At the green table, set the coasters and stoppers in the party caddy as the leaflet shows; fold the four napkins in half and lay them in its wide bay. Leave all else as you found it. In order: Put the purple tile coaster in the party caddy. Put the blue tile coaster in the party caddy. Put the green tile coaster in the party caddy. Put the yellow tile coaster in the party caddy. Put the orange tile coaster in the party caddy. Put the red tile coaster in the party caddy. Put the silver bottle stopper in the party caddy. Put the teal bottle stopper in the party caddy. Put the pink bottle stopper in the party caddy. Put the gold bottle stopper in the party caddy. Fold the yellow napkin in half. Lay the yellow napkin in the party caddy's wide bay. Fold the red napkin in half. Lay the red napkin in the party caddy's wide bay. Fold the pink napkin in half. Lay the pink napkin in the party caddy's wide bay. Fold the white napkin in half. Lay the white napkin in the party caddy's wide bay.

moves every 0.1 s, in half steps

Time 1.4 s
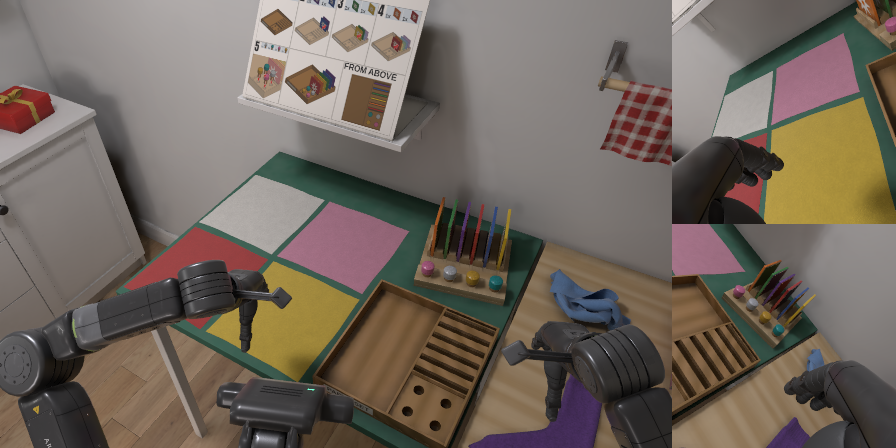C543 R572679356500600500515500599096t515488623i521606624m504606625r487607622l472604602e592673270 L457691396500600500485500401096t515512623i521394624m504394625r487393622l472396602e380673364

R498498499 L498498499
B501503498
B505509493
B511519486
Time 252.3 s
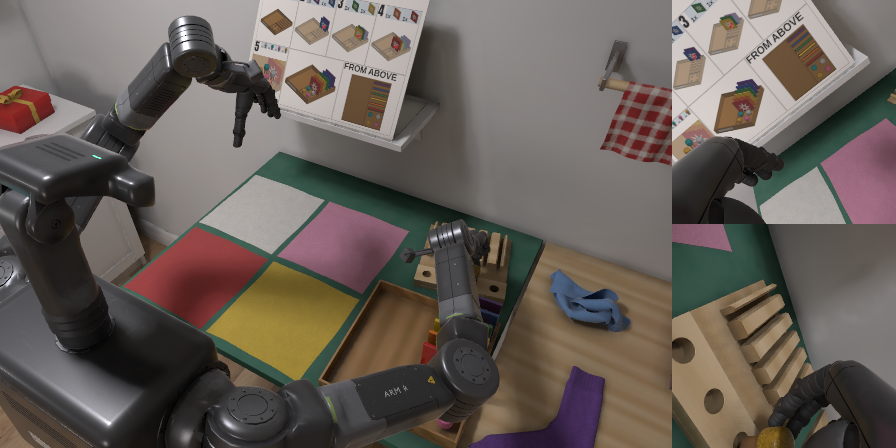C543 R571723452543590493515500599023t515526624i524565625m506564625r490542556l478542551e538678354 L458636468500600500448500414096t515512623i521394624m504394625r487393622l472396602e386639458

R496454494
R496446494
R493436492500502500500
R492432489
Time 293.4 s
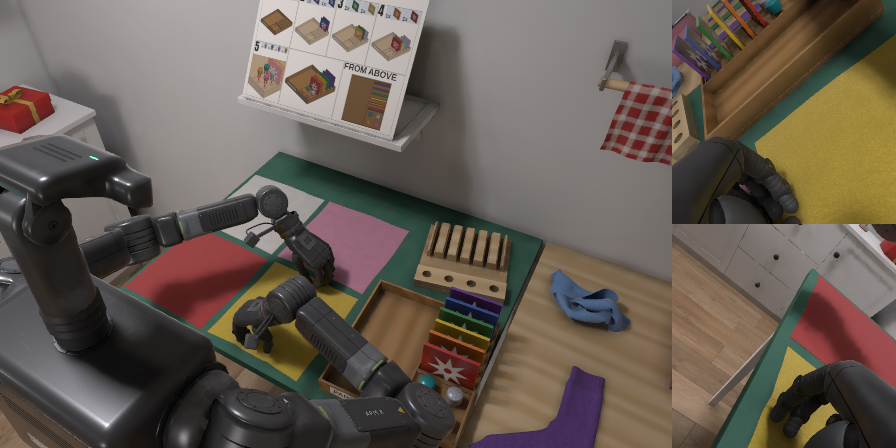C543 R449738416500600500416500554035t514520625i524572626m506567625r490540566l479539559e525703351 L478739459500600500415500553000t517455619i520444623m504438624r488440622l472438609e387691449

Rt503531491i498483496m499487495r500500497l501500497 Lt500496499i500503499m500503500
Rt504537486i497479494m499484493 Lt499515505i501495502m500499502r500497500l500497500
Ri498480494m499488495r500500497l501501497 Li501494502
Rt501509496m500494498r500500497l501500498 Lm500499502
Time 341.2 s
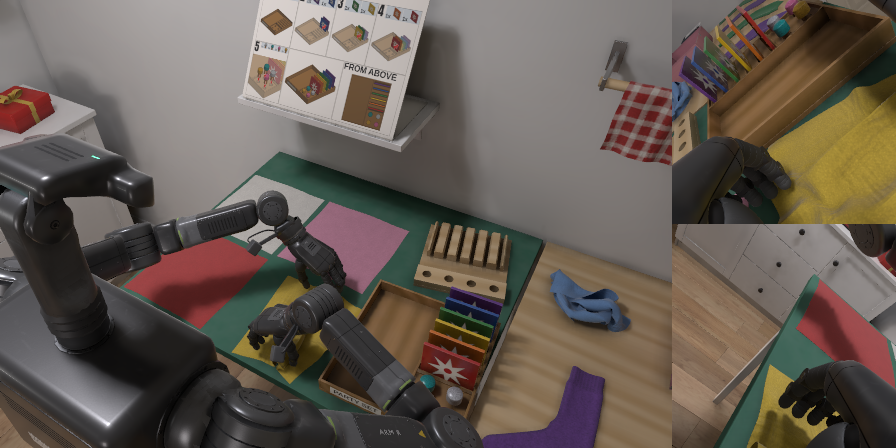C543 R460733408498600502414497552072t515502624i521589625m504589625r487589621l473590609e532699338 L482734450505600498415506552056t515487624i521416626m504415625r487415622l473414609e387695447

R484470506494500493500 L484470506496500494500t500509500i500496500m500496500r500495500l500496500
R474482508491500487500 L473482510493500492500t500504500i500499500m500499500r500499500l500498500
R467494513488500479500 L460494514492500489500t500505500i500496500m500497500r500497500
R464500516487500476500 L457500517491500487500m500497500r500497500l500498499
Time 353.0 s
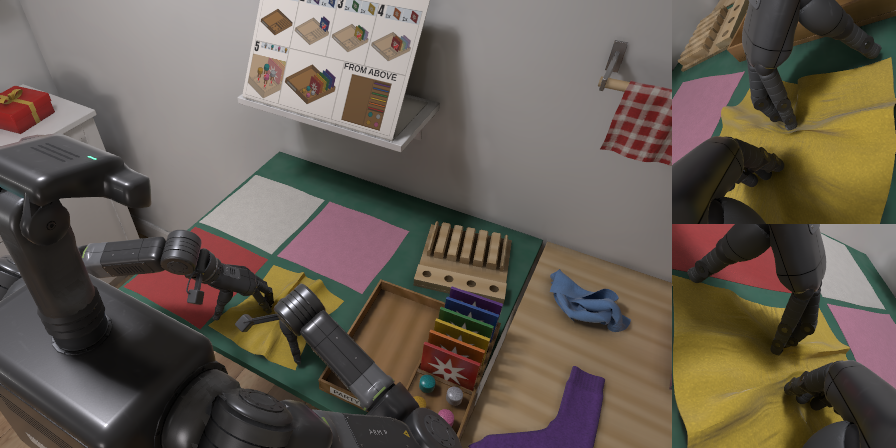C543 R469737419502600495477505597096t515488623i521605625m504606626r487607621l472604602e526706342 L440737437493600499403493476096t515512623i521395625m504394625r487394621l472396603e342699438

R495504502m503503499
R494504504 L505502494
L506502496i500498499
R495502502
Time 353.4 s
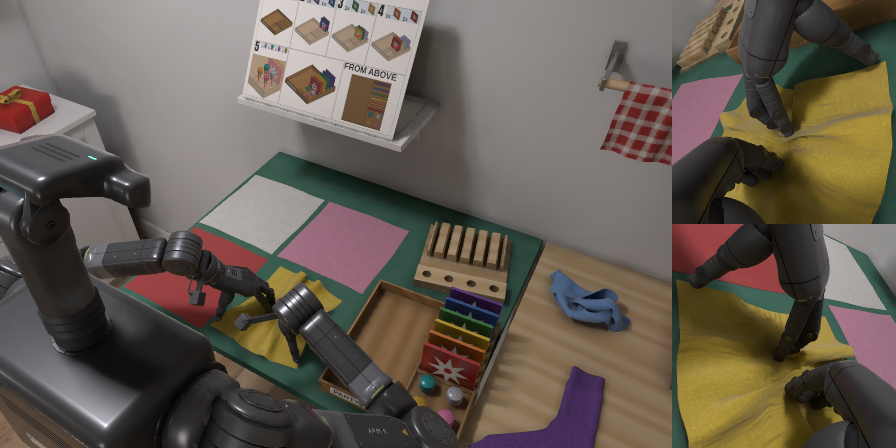C543 R468737420502600495477506597096t515488623i521605624m505606625r487607621l472604602e525706343 L441737436493600499403493476096t515512623i521394624m504394625r487394621l472396603e343699438

R496502500
L501502498i499499500m501498500
Rm501503500
hold
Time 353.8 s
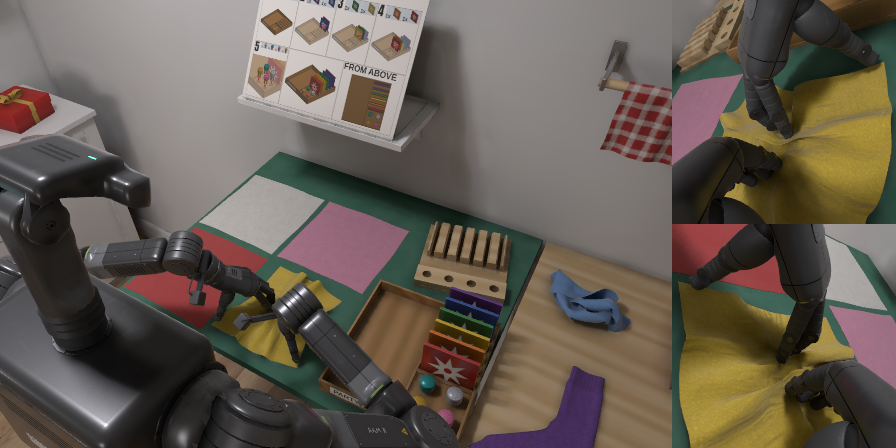C543 R468737420502600494477506597096t515488623i521606624m505607625r487607621l472604602e525706343 L441737436493600499403493476096t515512623i521393624m504394625r487394621l472396603e343699438

Li500501501
Rm501502500
hold
R502502496m501502501 L498502499
R504502495 L495502502m501497500
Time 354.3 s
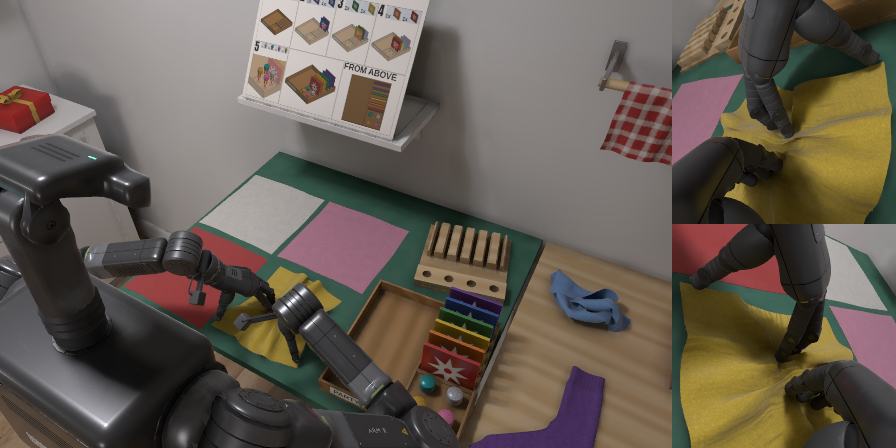C543 R468737419502600494477506597096t515488623i521606624m505608625r487607621l472604602e525706343 L441737436494600499403494476096t515512623i521394624m505393625r487394621l472396603e343699438

R510502493m500501501 L491502505
R512504493 L489502506
R515504492 L488502507m499500500
R518504491m498497500 L488502507m498502500
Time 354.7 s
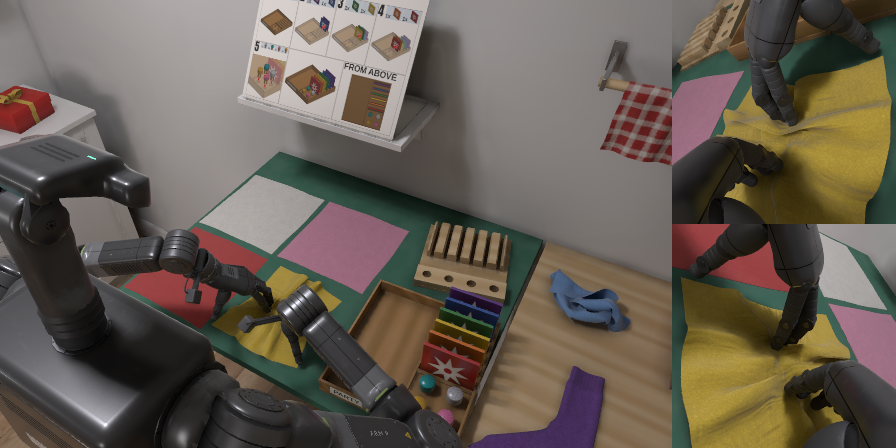C543 R470737418501600495476506597096t515488623i521606624m506611625r487607621l472604602e527705341 L439738437494600499403494477096t515512623i521394624m506389625r487394621l472396603e341698438

R516502490m497495500 L488500507m498504500
R515502492m497494501 L489500506m497505501
R513502491m498494501 L490500507m498505501
R513502491m498494501 L489500506m498505501
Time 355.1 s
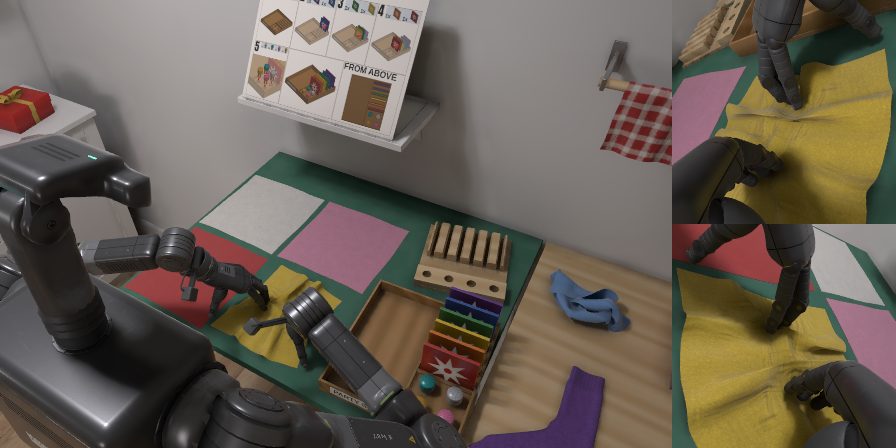C543 R472737417501600494476506597096t515488623i521606624m504609625r487607621l472604602e528704338 L436737439493600499403493477096t515512623i521394624m504392625r487394621l472396603e339697438

R514502489m498493501 L488500507m499505501
R516502490 L488500507
R516502490m499494501 L489500506
R515502492 L489502506m499504501
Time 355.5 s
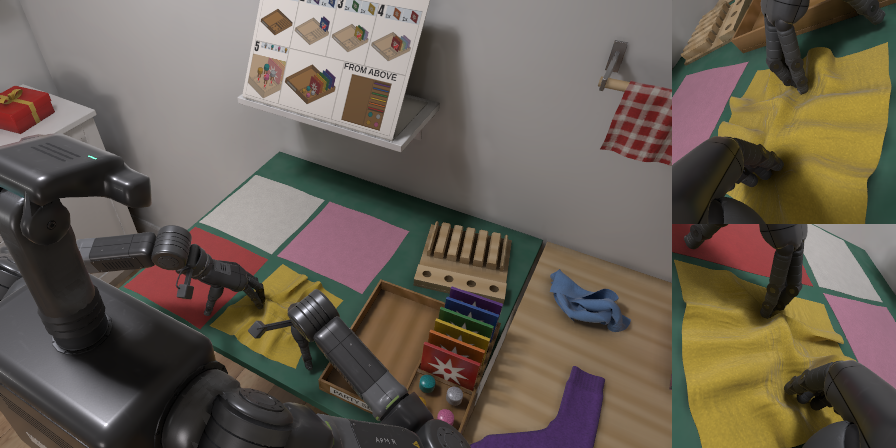C543 R475737415501600494476506597096t515488623i521606624m503607625r487607621l472604602e530703335 L434737440493600499403493477096t515512623i521394624m504393625r487394621l472396603e336695438

R515502492 L489502506
R513502491m500495501 L489502508m500504501
R513502491 L490500507
R510502493 L491500505
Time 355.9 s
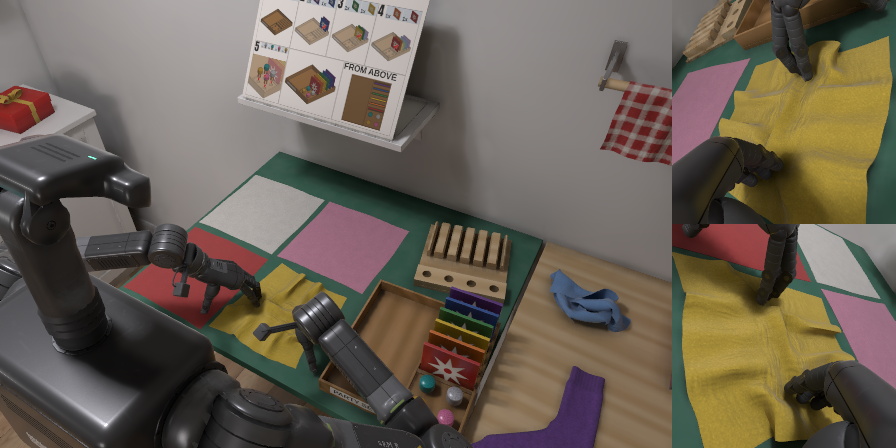C543 R477737414501600494476506597096t515488623i521606624m504606625r487607621l472604602e531702333 L432737441493600499403493477096t515512623i521394624m504394625r487394621l472396603e334694437

R509502495 L494502504i501501500
Rm499495502 Lm499504501
Li500500501
hold
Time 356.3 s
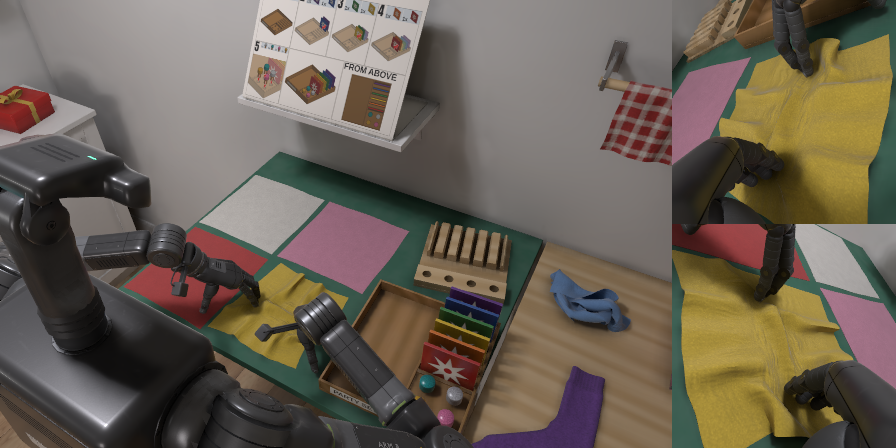C543 R478737414501600495476506597096t515488623i521606624m504606626r487607621l472604602e532702332 L432737442494600499403494477096t515512623i521395624m504394625r487394621l472396603e333693437

Rm499496501
hold
L500500500
R504500497 L500496500
R504494497m499496500r500499500 L500490500
R504484502 L501482503m499503501
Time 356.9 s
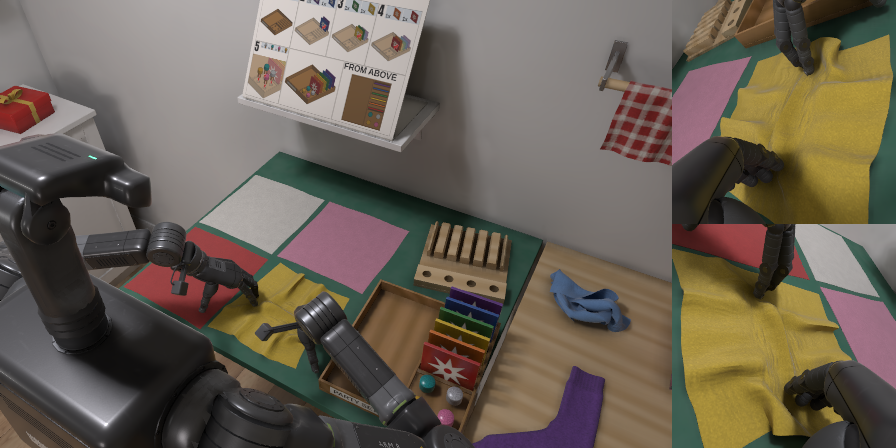C543 R478737413502600494477506597096t515488623i521606624m503603626r487607621l472604602e532702332 L431736442493600499403493477096t515512623i521395624m503397626r487394621l472396603e333693437

R505476509t500503501i500493501m500497499r500495500l500497502 L507476508500502500500t500497501i500503501m500503500r500504500l500502501
R509476524496500500500t500504501m501497499r500494500 L514476522499508502500t500495501i500507502m501500499r500508500l500506503
R518480542494500499500t500508501i500491501m501494500r500492500l501494503 L525480536498514504500t501500500i500504501m501498499r500505500l500503502
R525482560492500498500t500511501i500490500m500489500r500489500l501491504 L533482551499518506500t500497500i500506500m501503499r500504500
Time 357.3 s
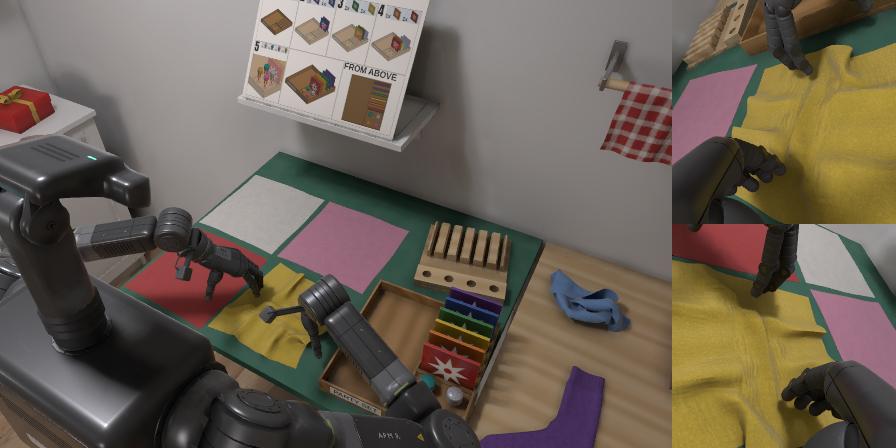C543 R481732420502600491477509597087t515495624i521596625m504597625r487599621l472599605e532700338 L435732447491600499402491483095t515509624i521400626m504397625r487400621l472400605e337692440

R529486569493500497500t500512500m500488500r500487500l500492504 L538486560499522506500t500492500i500508500m500509500r500506500l500502501
R530488574493500497500t500511500i500490500m500488500r500487500l500494503 L542486566499524506500t500487501i500506500m500512500l500507503
R529492569492500498500t500510500i500488500m500488500r500487500l500492502 L541490563500522504500t500488500i500505500m500511500r500506500l500508503
R527500561494500499500t500511500i500488500m500488500r500488500l500490501 L541498559501516503500t500495500i500505500m500505500r500506500l500507503
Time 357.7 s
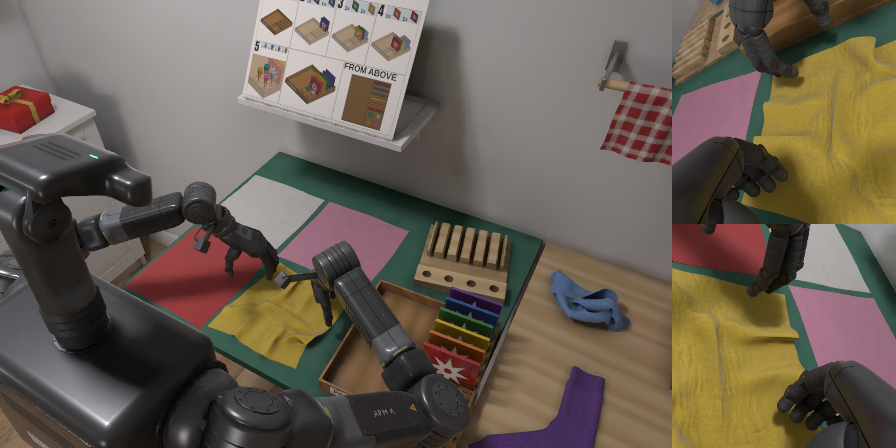C543 R487731434503599484477516596058t515509625i521582625m504581625r487582621l473588610e530696351 L443730461487599500401487499071t515496624i521408625m504411625r487407621l472407608e349690447

R524510549496500498500t500510500i500490500m500495500r500495500l500489500 L537510548501510503500t500496500m500504500r500506500l500504502
R517518530t500509500i500495500m500495500r500495500l500493499 L529518533t500495500
R511520514t501505499i500496499l500495499 L517522519502502501500t500486500i500505501m500504500
R505520504t500498500i500499500m500499500r500499500l500499500 L507520508t500501500i500501500m500501500
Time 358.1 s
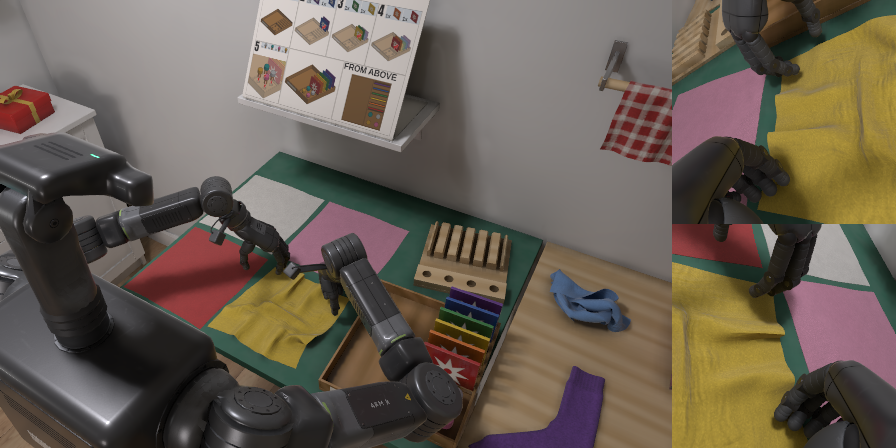C543 R490735440504598483477518596041t515519624i521574625m504575625r487575621l473578609e527696356 L448734468485599501401485503058t515487625i521414626m504414625r488412621l472410609e358691448

R500518500t500500499m500499500r500499500l500498500 L502516501t500504500i500501500
R499514497t501515497i500493499m500496499 L499512497m500499500
R501508498t500503500i500500501m500499500l500499500 L499510497m500499500
R501504498i500502500
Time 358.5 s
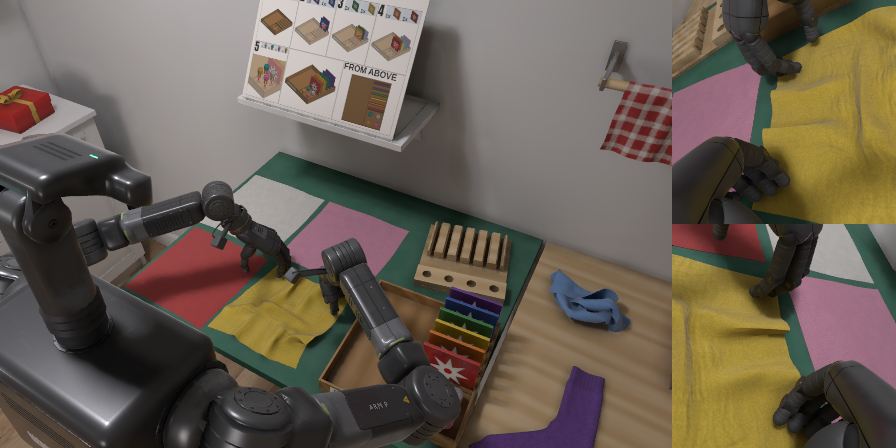C543 R490737440504599483477517596032t515524623i521570625m504573625r488575621l472577609e527697355 L448737468486599501401486503064t515493625i521414626m504414625r488412621l472410609e358692448

R503502499 L497502501
R505502498i500505500m500502500 L495502502
R508502497 L493502506
R511502496t500499500i500505501m500503501 L489502508
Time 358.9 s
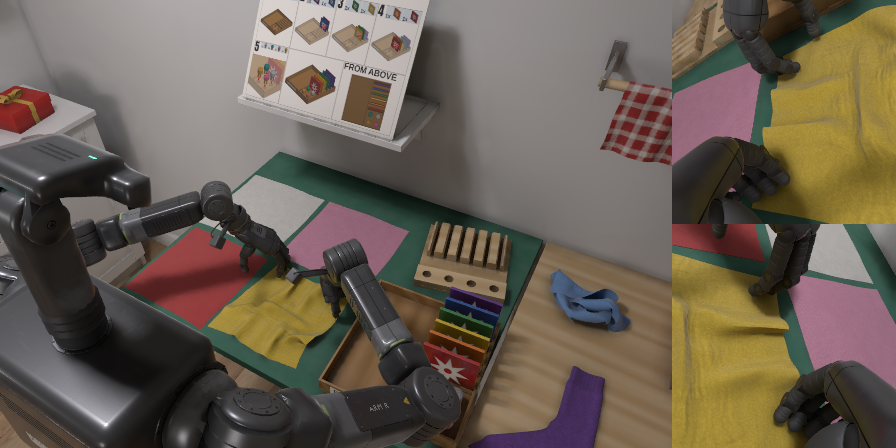C543 R491737440504599484477517596039t515520624i521573625m504574625r488575621l472577609e527697355 L448737468486599501401486503066t515493625i522412626m504413625r488412621l472410609e358693448

R512502497 L489502510
R514504498 L489502510
R514504498 L489502508i499502499
R515504496m499501500 L489502510
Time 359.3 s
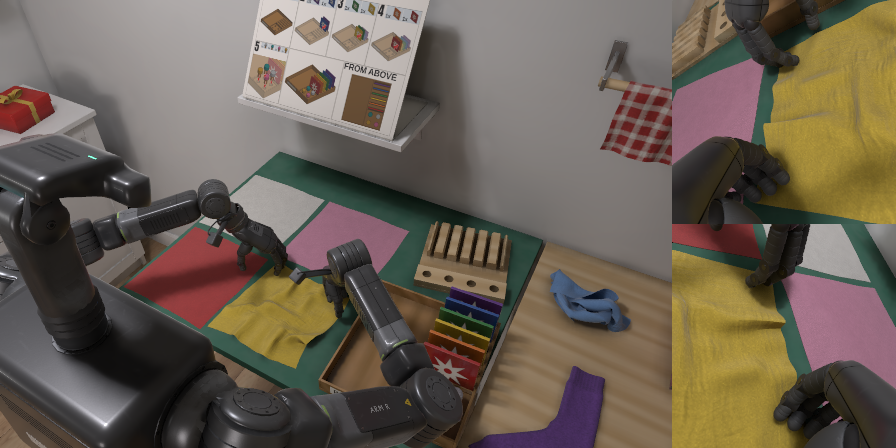C543 R492737440504599484476516596041t515519624i522575625m504575625r488575621l472577609e527697354 L446737470487599501401487503066t515493625i521413625m504412625r488412621l472410609e356692448

R515504496 L489502510i499503500
R515504496i499502500 L489502510i500500501
R515504496 L488502507m499501501
R517504497m500499500 L488502507
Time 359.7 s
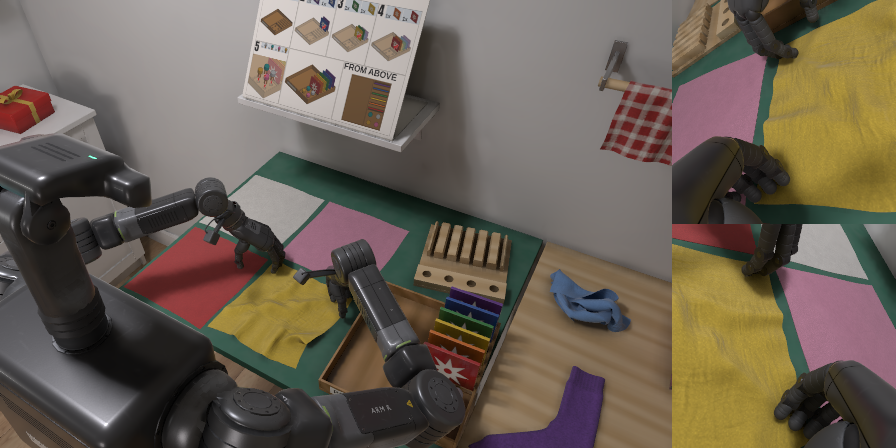C543 R495737440504599484476516596042t515519624i522576625m504575625r488575621l472577609e528697353 L444737472487599501401487503066t515493625i521412626m505411625r488412621l472410609e355692448

R515504496 L489502508i500501500m499502501
R512504497i498500500 L490502507m499503500
Ri498499501
R508504497 L495502502m499504500
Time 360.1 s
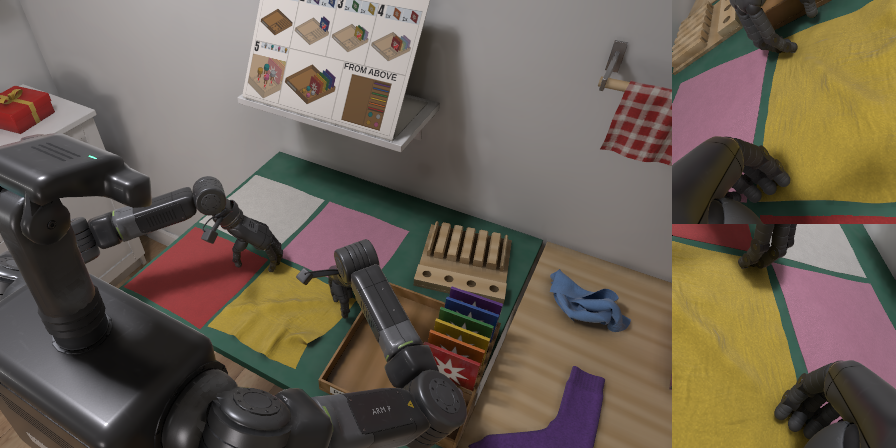C543 R496737440503599484476516596041t515519624i521576626m504575625r488575621l472577609e529696353 L443737473487599501401487503066t515493625i521413626m504412625r488412621l472410609e354691448

Ri498499500 L497502501
Ri498499500
hold
Ri499498500
R504500495 L498498499
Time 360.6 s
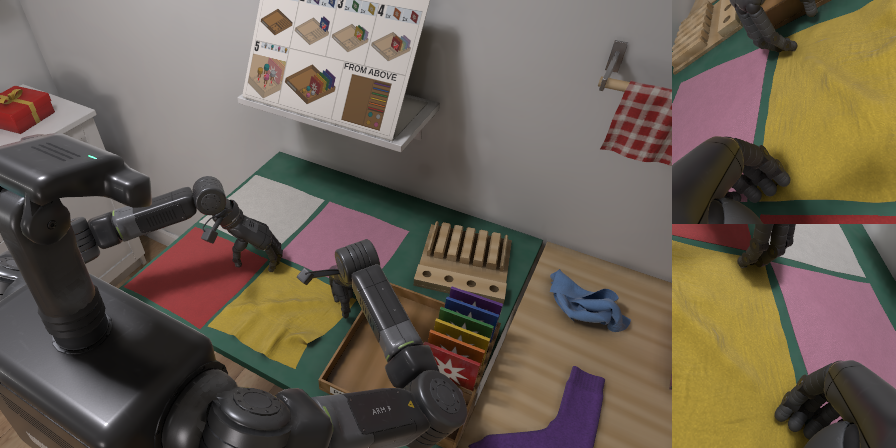C543 R496737440504599484476516596041t515519624i520575626m504575625r488575621l472577609e529696353 L443737473487599501401487503065t515493625i521413626m504413626r488412621l472410609e354691448

R504496495i500499500 L498492499
R501488494498500499500 L498484499i499500500
R490480489500496500500t500498500i501501500m500502500r500502500l500502500 L503476499500504500500m500500499
R476476480504488502500i501502500e510490493 L505476498499508497500m501498500
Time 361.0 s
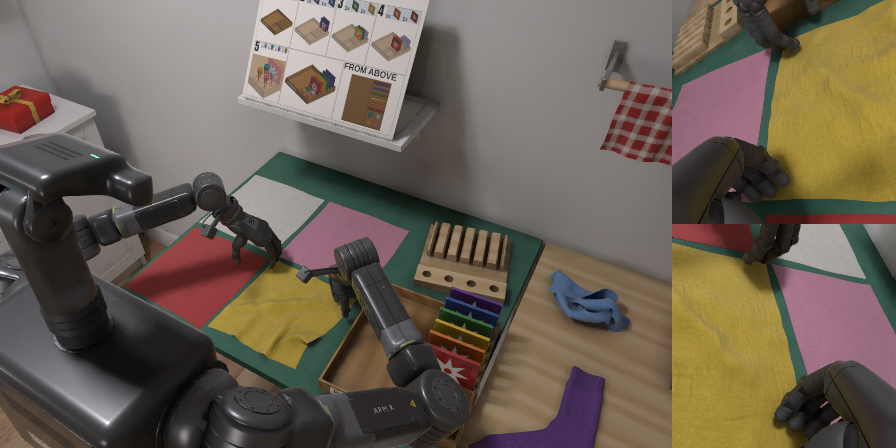C543 R495735439504599484475517595042t515519624i520575626m504575625r487576621l472578609e529696352 L443734473486599501401486505064t515493625i520413626m503415625r488412621l472410609e354690448

R463480470504480502500t500496500i501503500m500503500r500504500l500503500 L508480497500512496500
R452484460505474503500t500496500i500504500m500504500r500504500l500504500 L510486498500516496500i501500500
R444490454505470503500 L514490498500520496500
R444492454506470505500t500496500i500504500m500504500r500504500l500504500 L513492500498520495500
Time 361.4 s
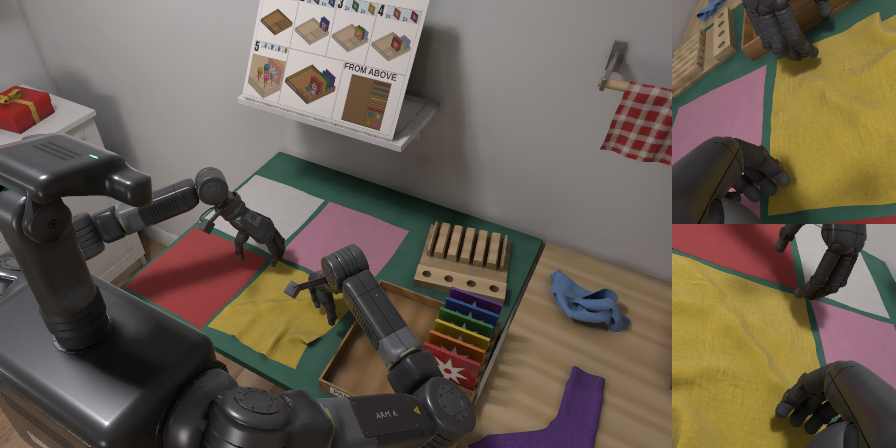C543 R485732431505599489457512589050t515515624i521579626m504580625r487580621l472582609e531695349 L446732473490599502402489517065t515493625i521413626m504413626r488412621l472410609e357690449

R444492454506470505500 L513492500498520495500
R442492453505470504500t500495500i500505500m500505500r500505500l500504500 L512492499500520496500
R442492453505470503500t500497500i500503500m500502500r500502500l500502500 L515492496500522496500
R442496459506470505500t500495500i500505500m500505500r500504500l500504500 L521494492498520495500
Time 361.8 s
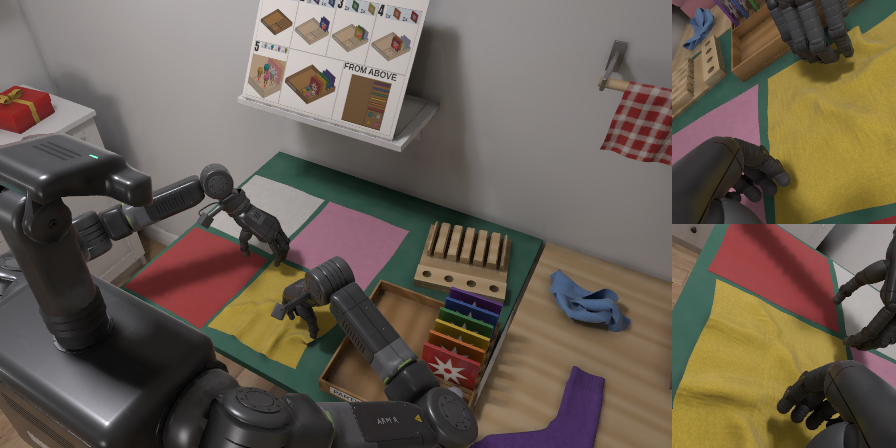C543 R473731422505600494438507578059t514510624i521584626m504584625r487584621l472586609e531697345 L449730473493600502405493531065t515493625i521413626m504413626r488412621l472410609e360690450

R443498467506472505500t501497500i500503500m500503500 L533498487498518495500
R443502480505474504500t501497500i500503500m500503500r500503500l500503500 L545502479498516495500
R445506490505476504500r500502500 L557506472498516495500e547504502
R446508497504478506500t500499500 L564508466496514494500
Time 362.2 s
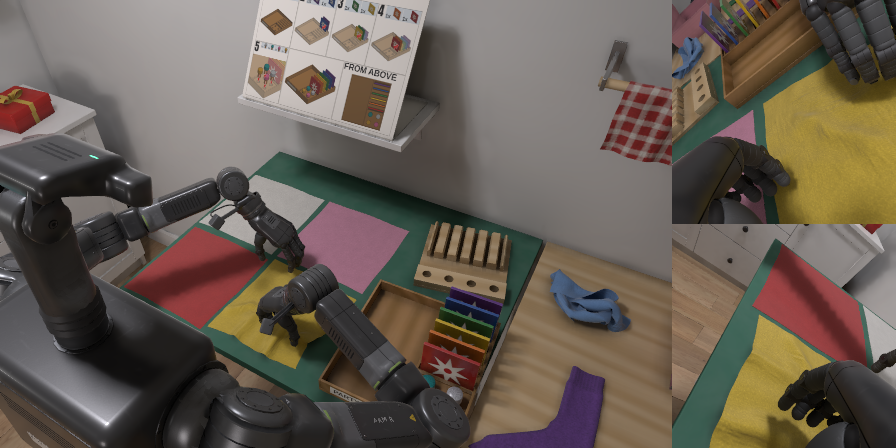C543 R462732419502600499425502566065t515507624i521587626m503587625r487588621l472590609e529700346 L459732469497600501410497542065t515493625i521413626m504413626r488412621l472410609e369691450

R447508500504480506500 L568508463496514494500
R448508502505482504500 L568508463497512492500
R453512502503482504500 L563510465499512493500
R462512502503486504500 L550512473498510495500
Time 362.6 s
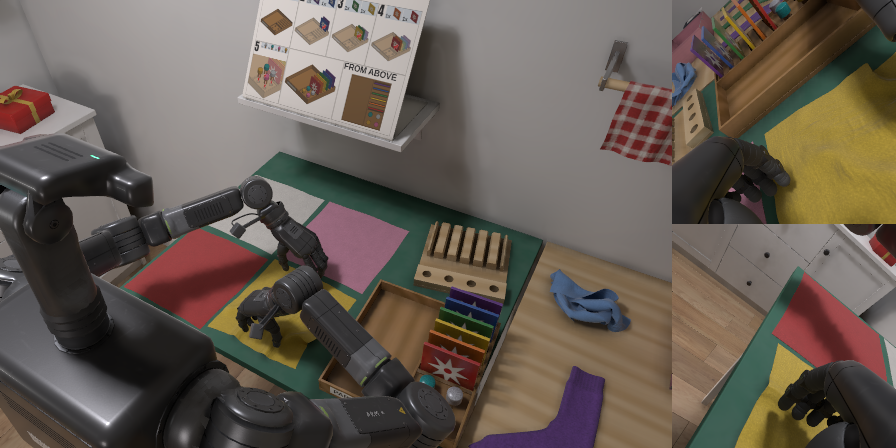C543 R451734419499600501417499555066t515507624i521587626m503587625r487588621l472590609e525703351 L473734462502600499414502550065t515493625i521413626m504413626r488412621l472410609e380693449

R473512501503490504500 L535512481499506497500
R487512500 L519512489
R494512499 L505512494
R496512498 L499514497
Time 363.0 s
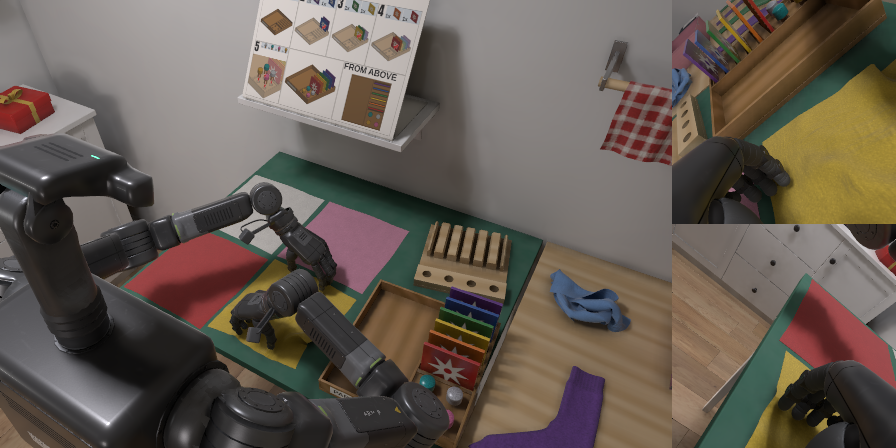C543 R449737420498600502415497552066t515507624i521587626m503587625r487588621l472590609e523704352 L476737460503600498415503552065t515493625i521413626m504413626r488412621l472410609e385694448

R498514499 L498514499
R501510498 L500510500
R501508498 L500508500500502500500
R501510498 L498508499
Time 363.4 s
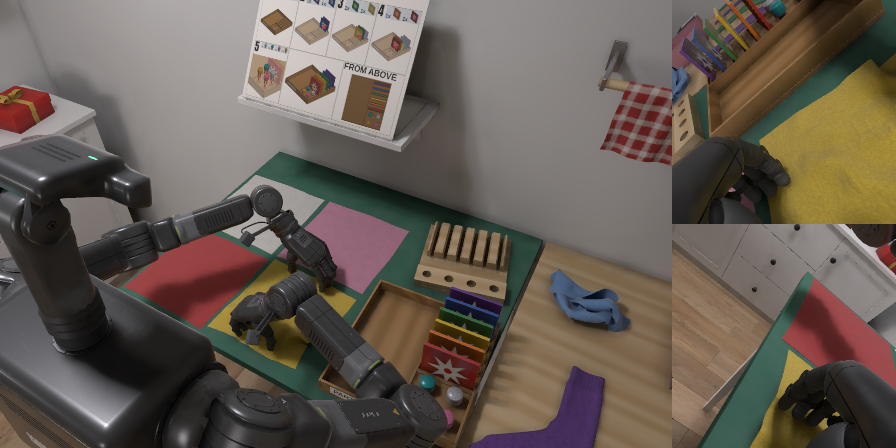C543 R448738420498600502415497553066t515506624i521587626m503587625r487588621l472590609e522705352 L477738460503600499415503552066t516494624i521413626m504413626r488412621l472410609e386694447

hold
hold
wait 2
R504510497t500502501i500498500m501498500r500498500l501498500 L497508501t500499500r500503500l500503500
R506508496t500512500i500497500m501497500r500495500l501495500 L495508502t500491500i499504500m500502499r500506500l500506500
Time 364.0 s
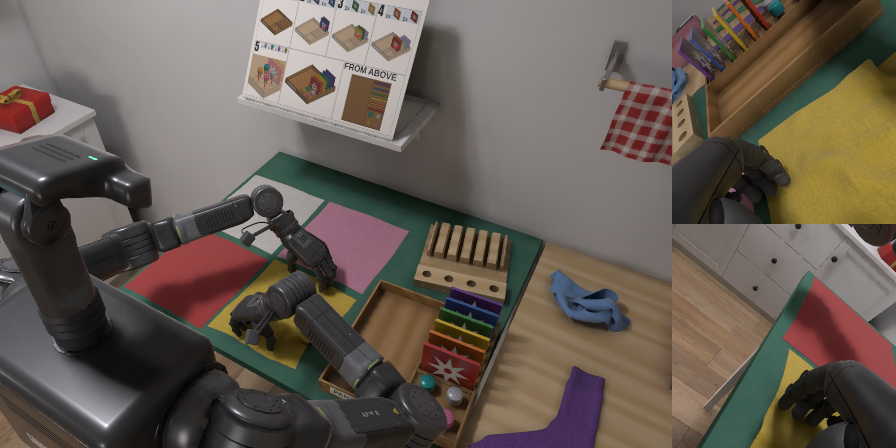C543 R448738420498600502415498553066t515506624i521587626m504587625r487588621l472589609e522705352 L476738460502600499415502552065t515494624i521413626m504413626r488413621l472411609e386694447

Rt501528497i500488499m500493499 L494508504t500498500i500502500m500502500r500502500l500501500
R506510496t503543490i499480498m500489498r500496500l500497500 L494508504t500490500i500504500m500503500r500504500l500503500
R504510497t504549485i499477496m500486498r500495500l500496500 L495508502t501471496i500514499m500508499r500504500l500504500
R501508498t504537487i500483496m500487498r500491500l500491500 L492508503t499495500i500504500m500504500l500504500
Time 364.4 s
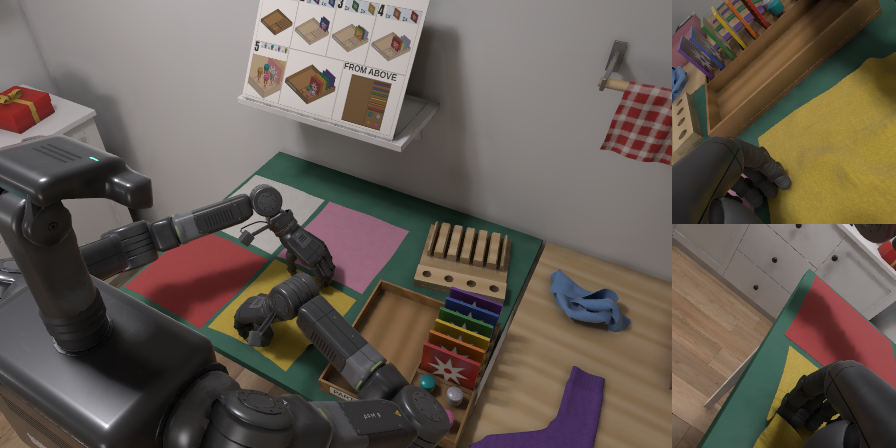C543 R449739419498600502415497553015t517543618i520570624m504575624r487582621l473583609e523705351 L475738461502600499415502552055t516489624i521420626m504417625r488418621l472417610e385694447

R506506496t501508498i500488497m500489499r500487500l500487500 Lt500486499i500505500m500504500r500506500l500505500
R510504493t499493505i500494499m500493500r500488500l499489500 L499506497t501482497i500508499m500507500r500508500l500507500
R510504493500500500500t498486508i500499501m500500501r500495500l500496500 L496508498499500497500t499501500i500500499m500503500r500501500l500501500
R509504495t497475509i501507502m500508502r500504500l500504500 L496506498t499503501i500497500
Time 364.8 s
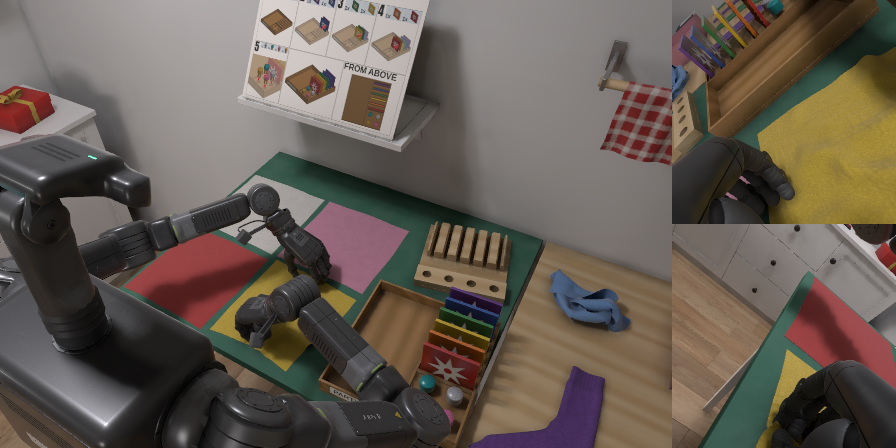C543 R450739419497600502415496552003t517547617i520564623m504565623r487568622l472571609e523705350 L474738461502600499415503552037t516478624i521428625m504425625r488425621l472423609e384694447

R509504495500500500500t498470507i501512502m500512502r500509500l500509500 Lt499507501r500497500
Rt498477504i501513502m500510502r500508500 Lt500507501
Rt499477503i500512501m500508501 L497508501t500507501
Rt499477502i500505500m500503500
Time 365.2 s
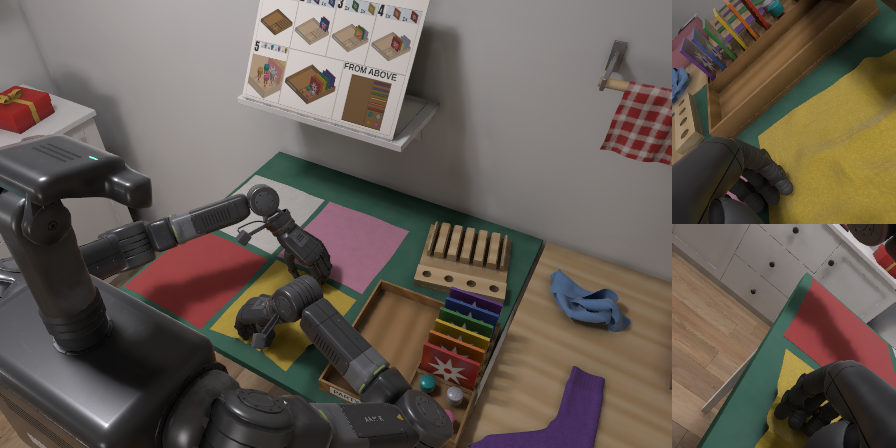C543 R450738418496600503415496552033t516529623i521578626m504577625r487577622l472579609e524705349 L475738461503600499415503552042t515481624i521423625m504423625r488422621l472420609e384694447

R504508497t499476502i499500500m500501500 Lt499508501
Rt499477501i500498500m500499500
Rt500478501 Lt499509501
Rt500479501
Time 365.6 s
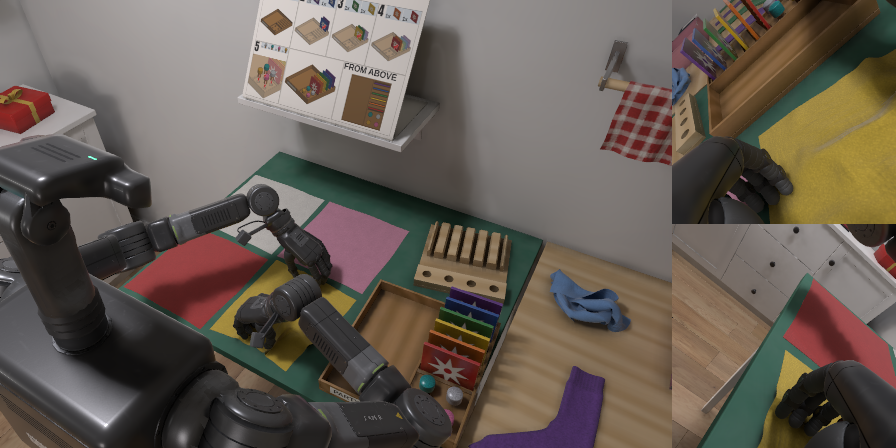C543 R450738419497600503415496552043t515520623i521578625m504578625r487578622l472579609e523705350 L475738461503600499415504552042t515481624i521423625m504423625r488422621l472420609e384694447

Rt500480500 Lt499510500
Rt500481500 Lt499511500
Rt500482500
Lt499511500
Lt499512501
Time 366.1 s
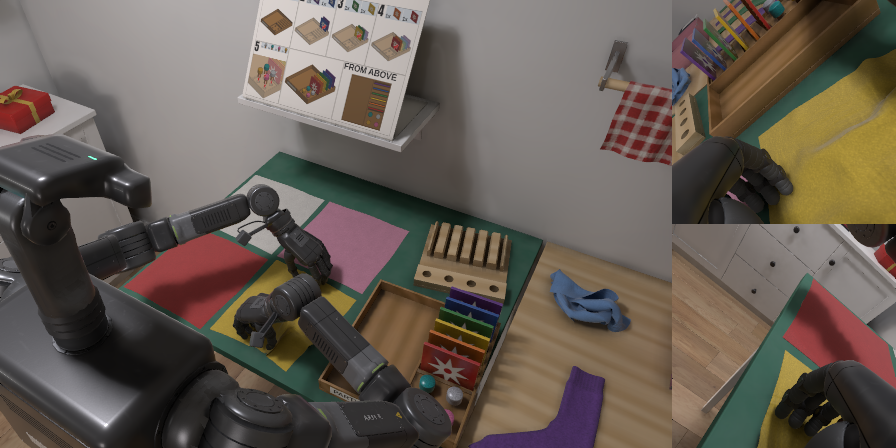C543 R450738419497600503415496552048t515515624i521578625m504578625r487578622l472579609e523705350 L475738461504600499415504552044t515482624i521423625m504423625r488422621l472420609e384695447

R509508495 L495504502
R509502495t500485500 L495500502
R506494496 L495496502
R505482498t500499500i500498500m500499500r500498500l500498500 L495488502t500509500i500499500m500498500r500499500l500499500
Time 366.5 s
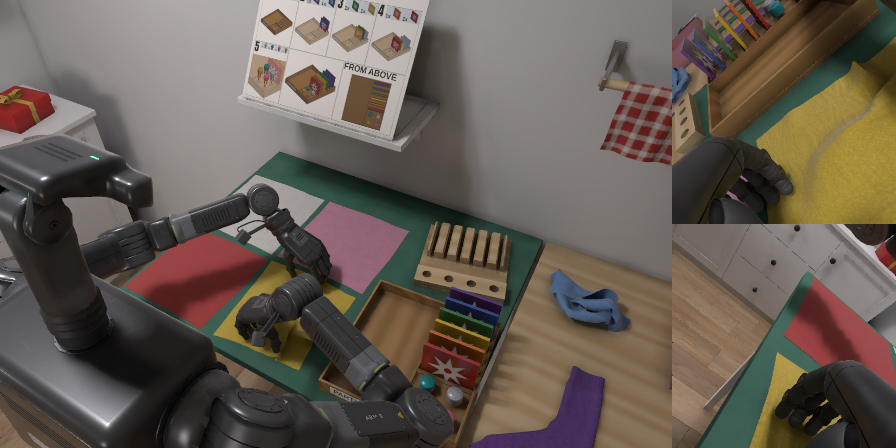C543 R451737418497600502415497552061t515502624i521577625m504578625r487578622l472579609e524704350 L474738461503600499415503552052t514491625i521423625m504423625r488422621l472420609e384694447

R508472502500502500500t500502500i500501500m500501500l500499500 L493478501500496500500
R516470503498504499500t500506500i500504500m500504500r500504500l500504500 L488474501499492502500t501500499i500496500m500495500r500496500l500496500
R529474509497506496500t500505500 L478478505501488503500t501495499i500496500
R544482514497510496500t500503500i500506500m500506500r500508500l501508500 L469484510504484506500t501499500i500492500m500493500r500493500l501495500
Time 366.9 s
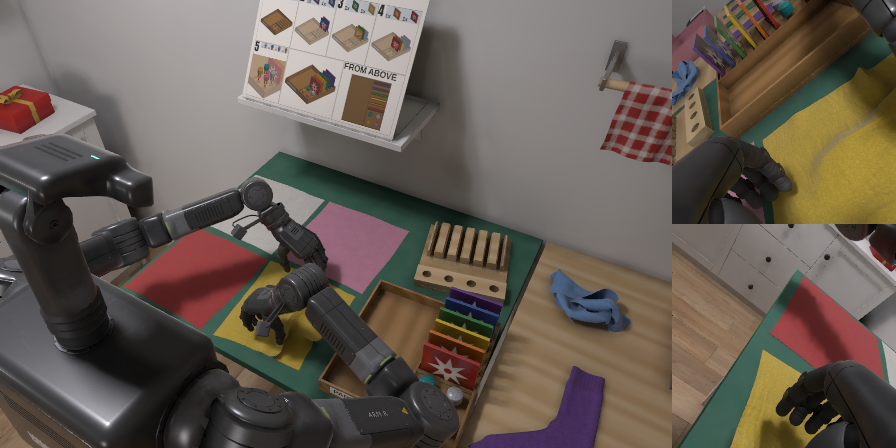C543 R454732419498600501416498554058t515507625i521580625m504581625r487580622l472582609e526701351 L472734462502600499412502548057t515492624i521420625m504419625r488419621l472417610e380693448

R555490519496514494500 L462488511503480508500i500494500
R563492521496514494500t500498500i500505500m500505500r500506500l500505500 L459490512503476508500l500496500e456488508
R565492522496514494500t500496500i500505500m500505500r500505500l500503500 L456490513503474508500t500505500i500495500m500494500r500494500l500494499
R567496523496516494500t500497500l500503499 L456490513505476509500t500503500i500496500m500496500r500496500l500497499
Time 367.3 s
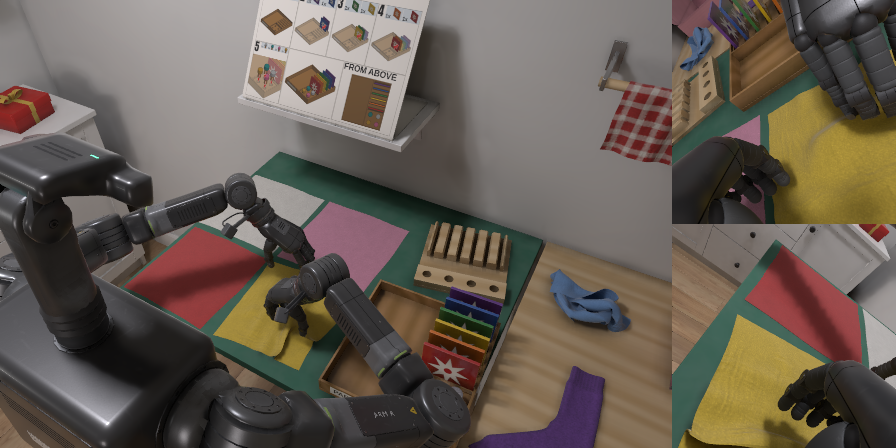C543 R469731424502600498423503564066t515506625i521587626m504587625r487588622l472589609e529697349 L462732465496600501405495531068t515495625i521412625m504411625r487411621l472410609e371691450

R562498527496516494500t500495500i500505500m500505500r500505500l500504499 L462496511503480508500t500506500i500494500m500494500r500493500l500495498
R560498533495514496500 L472498509502484505500t500503500i500497500m500497500r500496500
R556502540497514496500t500496500i500504500m500504500r500504500l500505498 L481500507500488504500t500504500i500496500m500496500r500496500l499493498
R552506544499512497500t500497500i500503500m500503500r500503500l500503499 L488504503501494503500
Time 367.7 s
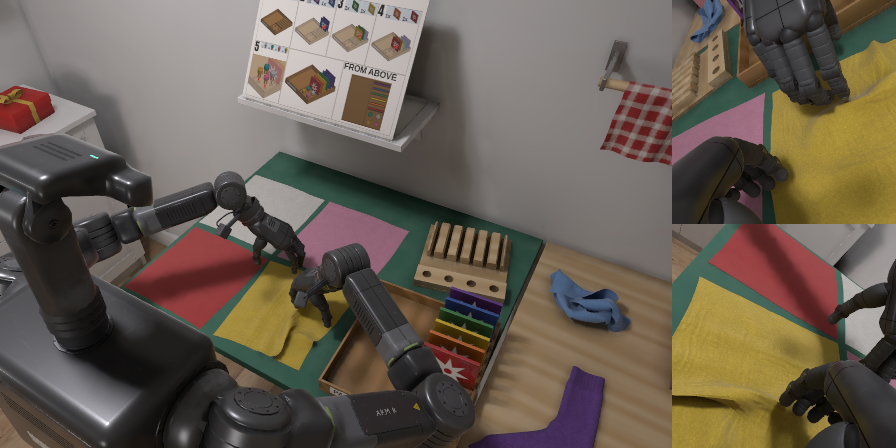C543 R481731432505600495430507571075t515502625i521592626m504592625r487593622l472594608e531695350 L457732468491600502402491520078t515499625i521407625m504407625r487406621l472406607e365691450

R551510551499512497500 L494506499
R549510552499512497500t500498500i500502500m500502500l500501499 L499508497
R542508546501512498500m500501500r500501500 L501506498
R534506536501510498500 L501504498
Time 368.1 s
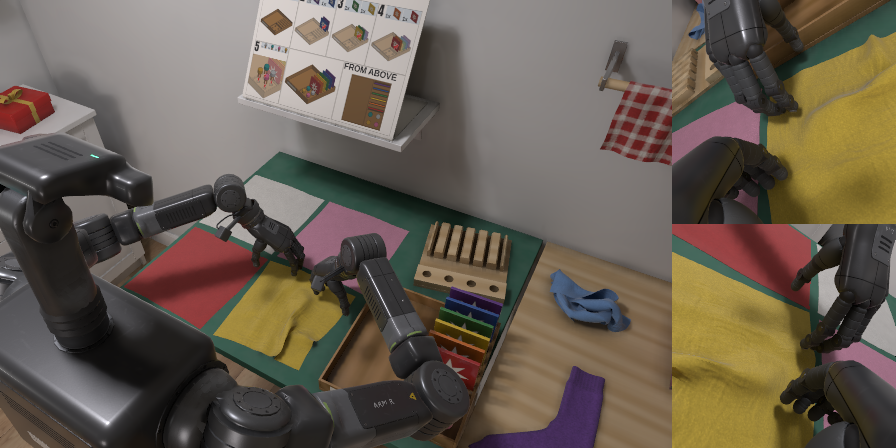C543 R491733442505600493436508577080t515499625i521594626m504594625r487594622l473592608e530693355 L456733468491600502402491520080t515501625i521406625m504406625r487406621l472404607e365691450

R522504524 L499502497
R514502513500502500500
hold
R500498500
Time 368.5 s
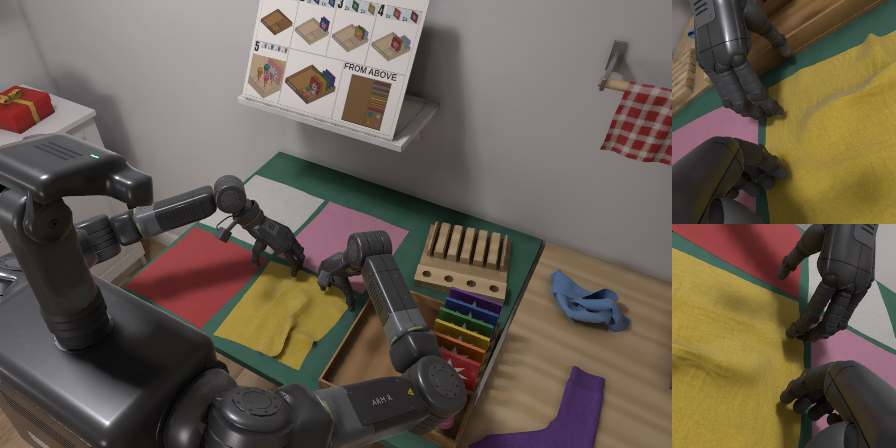C543 R493734445505600493438509578080t515499625i521594626m504594625r487595622l473592608e529693357 L456734467491600502403491520080t515501625i521406625m504406625r487406621l472404607e365691450

hold
hold
L500498500500498500500
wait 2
R499496497
hold
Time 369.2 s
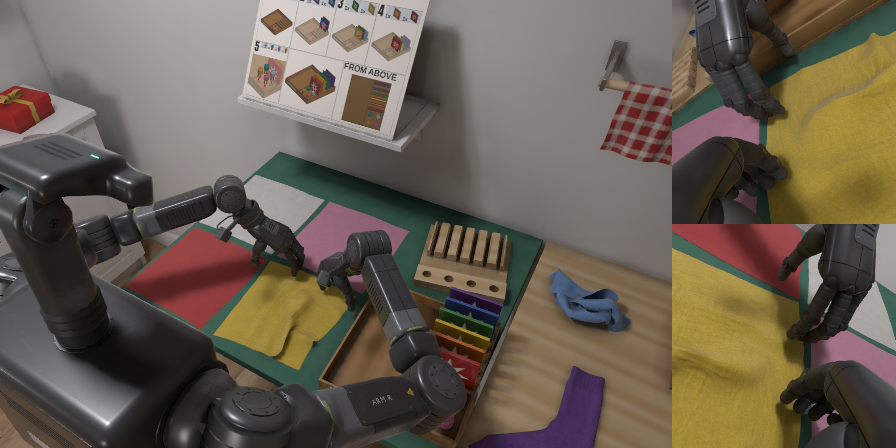C543 R493734445505600493438509578080t515499625i521594626m504594625r487595622l473592608e529693357 L456734468491600502402491520080t515501625i521406625m504406625r487406621l472404607e365691450

hold
hold
R499500502 L498500499
R498504504 L496502503
R495508506 L497506507
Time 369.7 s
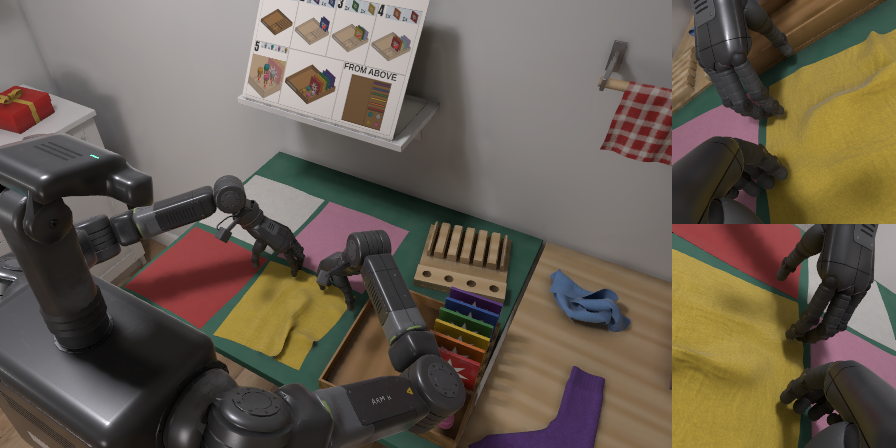C543 R493735446505600493438509578080t515499625i521594626m504594625r487595622l473592608e528693358 L456734468491600502402491520080t515501625i521406625m504406625r487406621l472404607e365691449

R495510506 L497510507
R497510505 L498512504
R499510502 L497510501
R500508500 L498506499
